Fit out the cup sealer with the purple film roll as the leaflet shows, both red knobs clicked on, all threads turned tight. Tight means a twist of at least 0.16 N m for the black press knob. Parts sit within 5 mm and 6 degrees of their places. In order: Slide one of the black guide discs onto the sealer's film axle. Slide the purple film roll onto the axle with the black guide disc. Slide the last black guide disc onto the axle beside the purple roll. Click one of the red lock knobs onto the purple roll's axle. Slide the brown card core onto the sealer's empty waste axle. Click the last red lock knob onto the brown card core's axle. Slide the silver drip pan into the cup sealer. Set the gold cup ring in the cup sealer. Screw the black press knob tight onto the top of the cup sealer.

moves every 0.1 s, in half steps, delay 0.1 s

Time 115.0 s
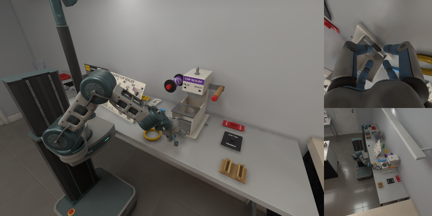C531 R519640418537571560414501551048t500467657i533500657m500533657r467500657e443549366

R484496499495504506500t500487500i513500500m500513500r487500500
R467494498487506512500t500475500i525500500m500524500r475500500
R453492501478508518500t500467500i534500500m500534500r466500500
R446492503474510523500t500464500i538500500m500538500r462500500
R445494507473512524500
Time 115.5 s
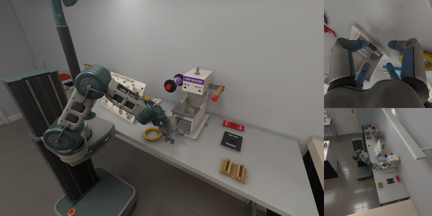C531 R513639418533578553416499554093t500443658i555500658m500554658r445500658e438545369

R443496510473512524500i516500499r484500499
R443500516472510523500
R445504520472510523500
R445510526472512523500
R446516530472512523500
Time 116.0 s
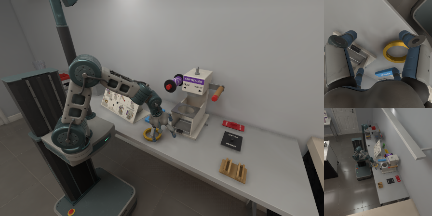C531 R498639420520594529423496563144t500418657i582500658m500581658r418500658e430538377

R450524536470510522500
R454528539471510520500
R464528535477508517500e526516552
R472524526484506512500e521518540
R485514514491504508500
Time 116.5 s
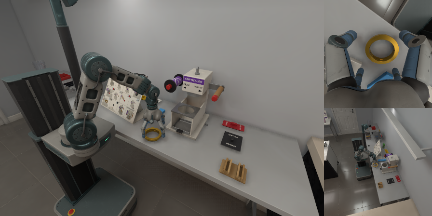C531 R485645428503600504430499571144t500418657i582500657m500582658r418500657e435539390

hold
hold
hold
hold
R500510500t500505500i495500500m500496500r505500500
